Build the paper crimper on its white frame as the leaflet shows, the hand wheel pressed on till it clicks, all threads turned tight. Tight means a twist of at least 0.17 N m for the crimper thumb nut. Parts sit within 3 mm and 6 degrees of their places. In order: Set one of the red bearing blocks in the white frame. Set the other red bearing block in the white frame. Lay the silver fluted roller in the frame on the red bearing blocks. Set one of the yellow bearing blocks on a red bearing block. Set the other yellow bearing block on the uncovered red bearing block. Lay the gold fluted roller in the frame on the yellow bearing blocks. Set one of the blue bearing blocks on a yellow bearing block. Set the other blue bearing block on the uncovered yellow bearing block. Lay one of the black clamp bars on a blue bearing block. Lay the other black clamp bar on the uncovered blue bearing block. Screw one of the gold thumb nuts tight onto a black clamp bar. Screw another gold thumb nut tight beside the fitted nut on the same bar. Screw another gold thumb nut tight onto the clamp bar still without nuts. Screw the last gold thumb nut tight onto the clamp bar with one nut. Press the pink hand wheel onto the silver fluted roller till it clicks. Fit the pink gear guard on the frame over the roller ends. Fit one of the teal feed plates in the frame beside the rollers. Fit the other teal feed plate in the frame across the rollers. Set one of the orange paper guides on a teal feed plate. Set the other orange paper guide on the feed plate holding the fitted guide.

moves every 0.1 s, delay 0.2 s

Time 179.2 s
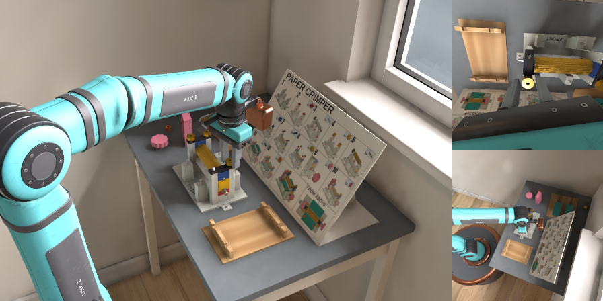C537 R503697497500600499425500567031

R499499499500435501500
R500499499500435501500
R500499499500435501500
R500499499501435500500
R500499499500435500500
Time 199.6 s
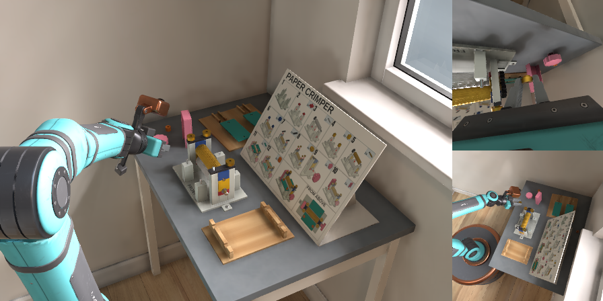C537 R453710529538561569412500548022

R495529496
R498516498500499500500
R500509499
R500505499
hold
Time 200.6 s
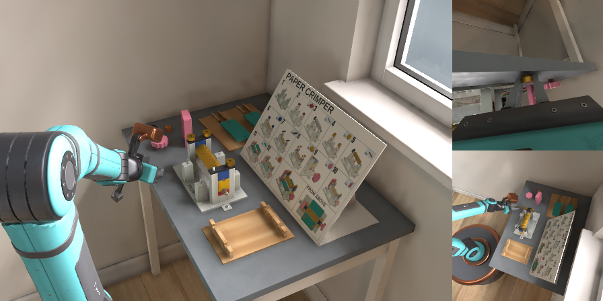C537 R449726526535562570411500545024

hold
R499495499
R499489499499499500500
R499486498497497501500
R499488498495495502500
R499493498493492503500
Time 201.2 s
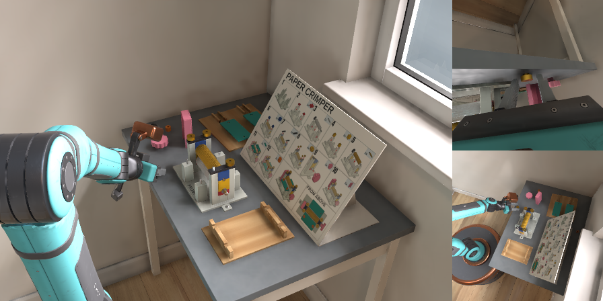C537 R449724526535562570410500545037

R498494499492491503500
R498494500492491503500
R497494499492491503500
R497495499492490503500
R498495499491489503500
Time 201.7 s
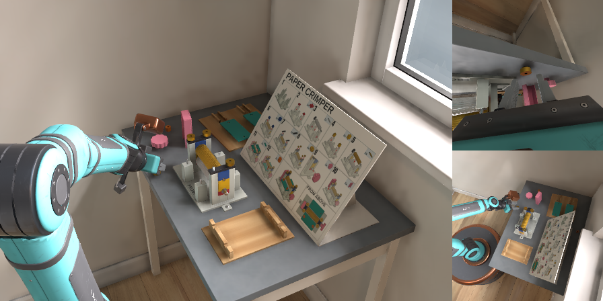C537 R449721525525570566406501535037

R498496499489488502500
R497495499488487502500
R497496498487486502500
R497495498488486502500
R497495498487485502500
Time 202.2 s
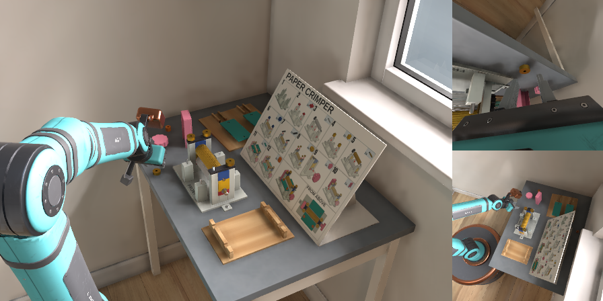C537 R448719525512581558402501518037

R498493498480478500500
R499492499471470498500
R502494500468466495500
R505498501469468493500
R505502500476475493500
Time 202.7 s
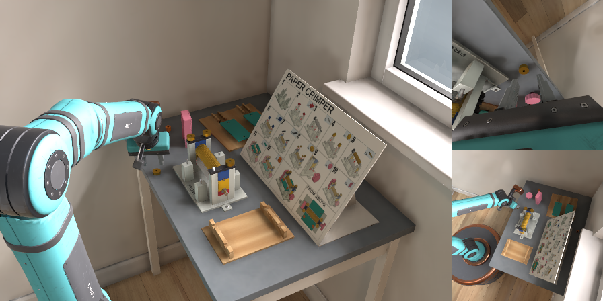C537 R447717525496595530402501483037

R504505499484483494500
R502504498491491496500
hold
hold
hold
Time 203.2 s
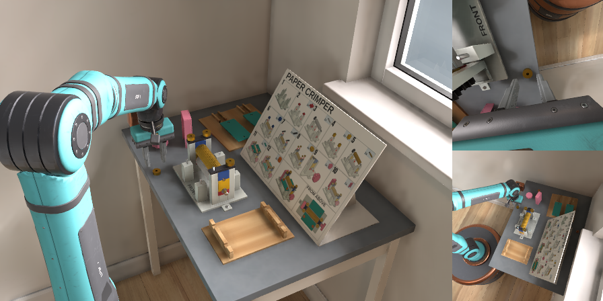C537 R449718525500600500412500453037

R500503499
R500508499
R499516498501499500500
R499520498
R499519498
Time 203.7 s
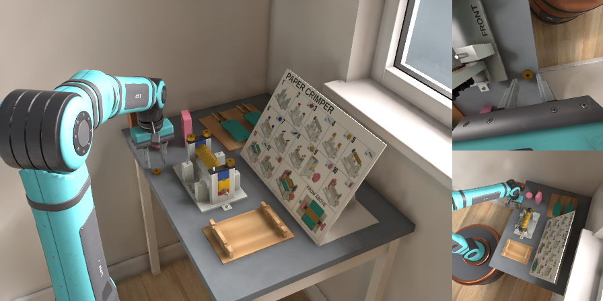C537 R449720525500600499412500453037

R500513499
R500506499
hold
hold
hold
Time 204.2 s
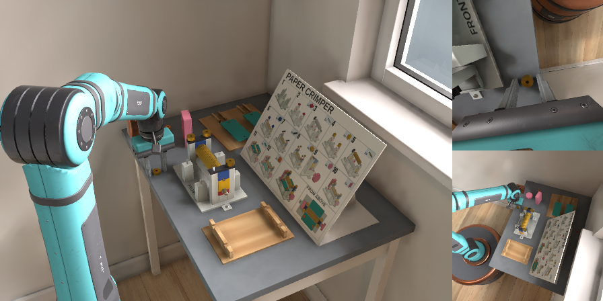C537 R448727525500600500412500452037

R500499499500500500463
hold
hold
hold
R500493499
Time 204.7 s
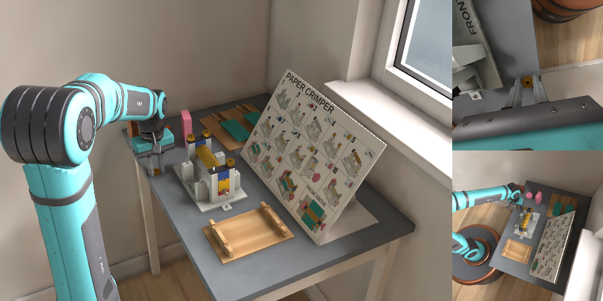C537 R448727525500600500412500452021

R500483499500498500500
R505468496500489500500
R512451490500475500500
R521443483500461500500
R529443476500452500500
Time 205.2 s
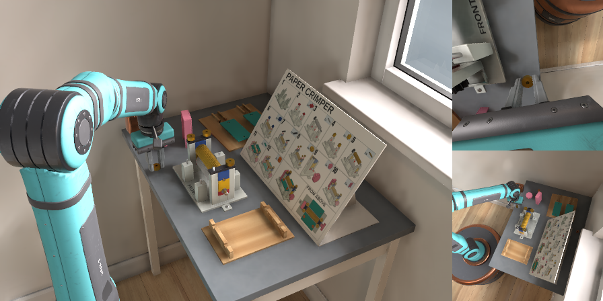C537 R449720524500600500416500446021

R535450473500447500500
R538458470500445500500
R539464469500445499500
R540469468499446499500
R542472467499446499500
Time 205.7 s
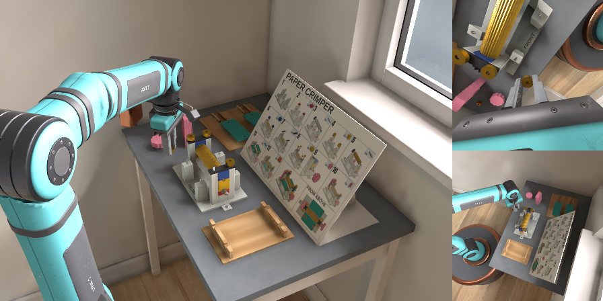C537 R465696512499600501486501401021

R546476464499447499500
R548480462500449499500
R546490464500457499500
R540501468499466499500
R527512479499479499500
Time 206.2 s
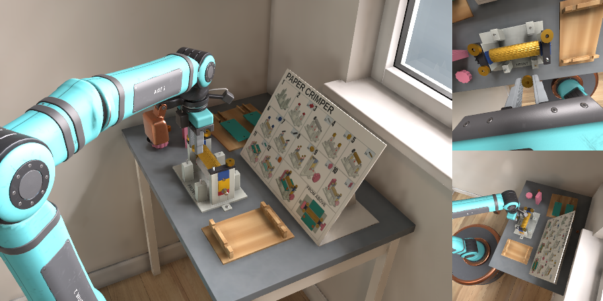C537 R483687498499600501556502417021

R514518489499489499500
R504514496
hold
hold
R500500500
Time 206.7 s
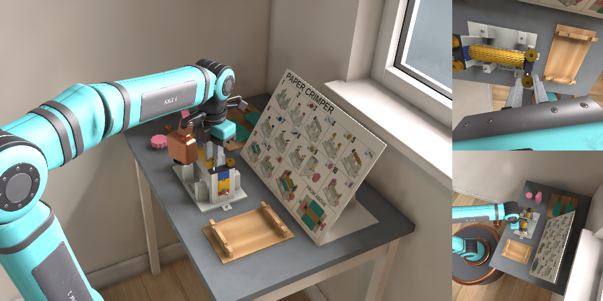C537 R492692492499600500575500434021

hold
hold
R499499499
hold
R498499499
hold
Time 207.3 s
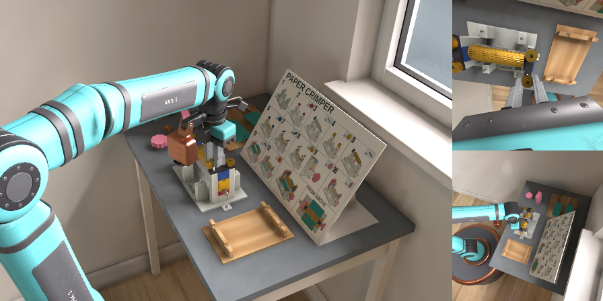C537 R492692492499600500575500434021

hold
hold
R500503499
R500507499
R500510499500500499500
R500509499500504499500
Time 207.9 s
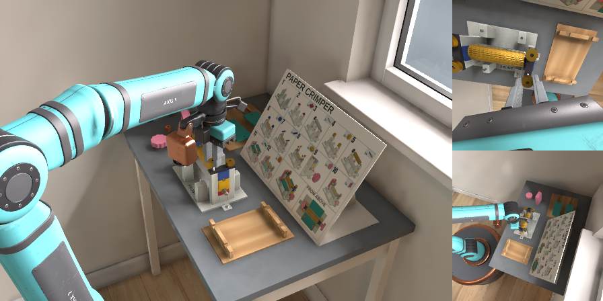C537 R492692492499600500575500434021

R499506499500523499500
R499502499500544500500
R499501499500559500500
R500501499500564500500
R500501499500565500500
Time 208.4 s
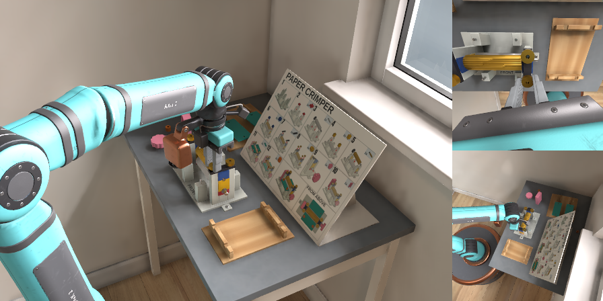C537 R492696492500600500557500418021

R500501499500566500500
R500501499500566500500
R500501498500566500500
R500501498500565500500
R500501498500566500500
